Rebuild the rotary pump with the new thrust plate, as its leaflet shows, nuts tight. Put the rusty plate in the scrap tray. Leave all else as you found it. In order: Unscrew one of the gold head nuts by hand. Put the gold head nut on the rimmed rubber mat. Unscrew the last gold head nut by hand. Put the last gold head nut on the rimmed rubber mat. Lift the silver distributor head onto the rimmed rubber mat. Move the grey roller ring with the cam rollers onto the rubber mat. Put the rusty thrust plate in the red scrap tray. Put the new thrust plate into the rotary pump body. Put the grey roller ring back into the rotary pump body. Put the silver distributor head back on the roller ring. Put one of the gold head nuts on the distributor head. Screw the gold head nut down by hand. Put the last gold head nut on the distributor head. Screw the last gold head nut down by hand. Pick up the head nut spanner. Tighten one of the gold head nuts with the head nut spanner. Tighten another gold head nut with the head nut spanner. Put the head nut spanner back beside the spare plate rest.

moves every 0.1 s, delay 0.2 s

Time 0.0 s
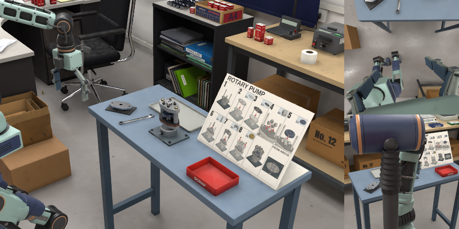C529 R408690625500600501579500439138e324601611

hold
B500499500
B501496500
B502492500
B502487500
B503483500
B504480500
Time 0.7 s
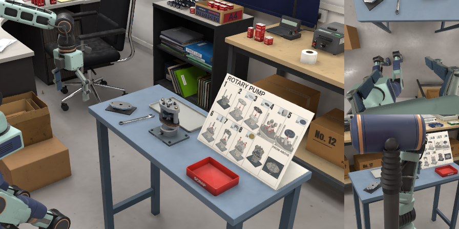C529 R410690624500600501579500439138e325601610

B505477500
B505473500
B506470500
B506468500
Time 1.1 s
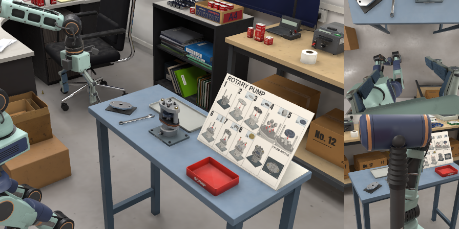C529 R418690620500600501579500439138e333601606

B507466500
B507465500
B507464500
B507463500
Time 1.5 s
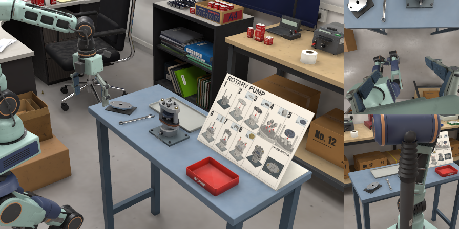C529 R431690614500600501579500439138e346601600

B508462500
B508462500
B507463500
B507465500
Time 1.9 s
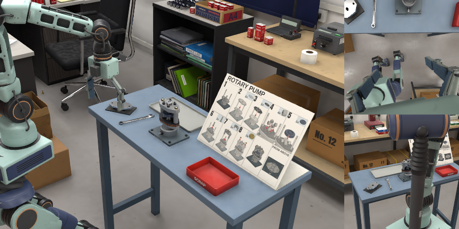C529 R445690606500600501579500439138e361601592

B507466500
B506468500
B506470500
B506472500
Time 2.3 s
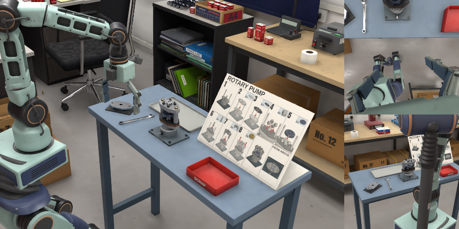C529 R460690599500600501579500439138e375601585

B505475500
B504479500
B503483500
B502487500
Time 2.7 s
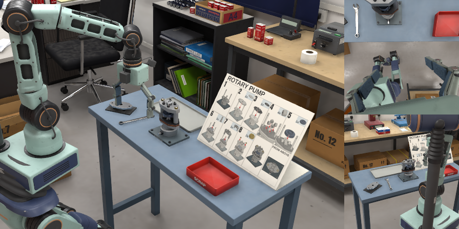C529 R471690594500600501579500439138e387601579

B502491500
B501495500
hold
hold
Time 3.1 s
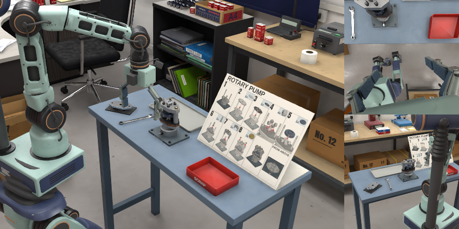C529 R477690591500600501579500439138e392601577

hold
hold
R502500505500509500460
R503500512500519500460
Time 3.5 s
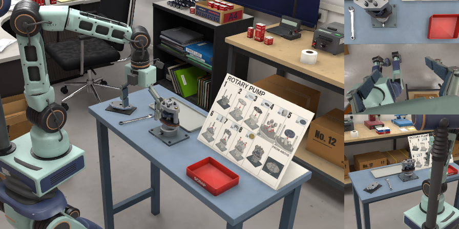C529 R477690590500600501579500439138e392601576

R506501521499533500460
R508501527499545500460
R509501532500551500460
R509501532501552499460
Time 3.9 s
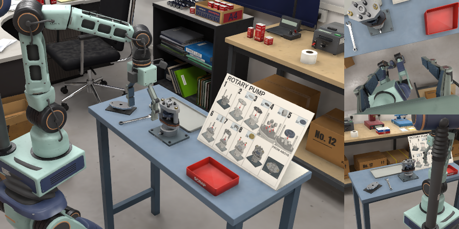C529 R479690595500600500558500419116e395601579

R509500532500552499460
R509500532500553500460
R509501532501552499471
R509501532501553499500
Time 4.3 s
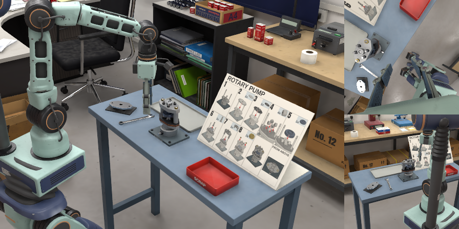C529 R483690609500600499483499401059e401601587

R508501532501553499500
R509501532500553499500
R509501532500553500500
R509501532500553500500
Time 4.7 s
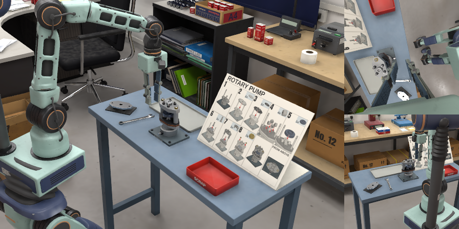C529 R487691623500600500417500444030e407602594

R509501532500553499500
R509501532500553499500
R509501530501551499500
R508501528501546499500
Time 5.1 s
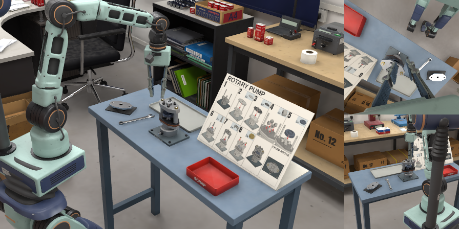C529 R491691638499600499402500521030e413604604

R506500522500532499500
R504500516500516499500
R503500507
hold
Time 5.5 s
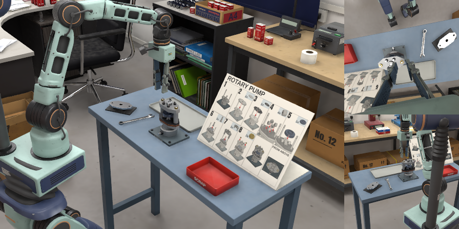C529 R495691650500600499435500576030e417608614

R500500500
hold
hold
hold
